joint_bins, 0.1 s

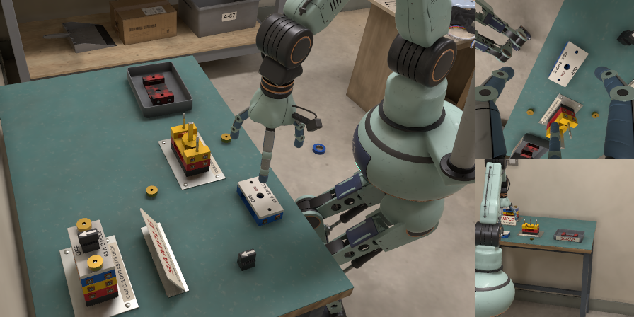R joints -37 12 106 -8 55 19, 352 260 125, 0 0 -100, 93 36 0, 138, tips 0 -77 146, 66 38 147, -67 39 146. Torso joints 215. Camera 505 1014 796, -9 -73 -68, -100 5 9

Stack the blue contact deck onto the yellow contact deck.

124 132 133 126 120 134 247 128 128 128 128 128 128 128 128 128 128
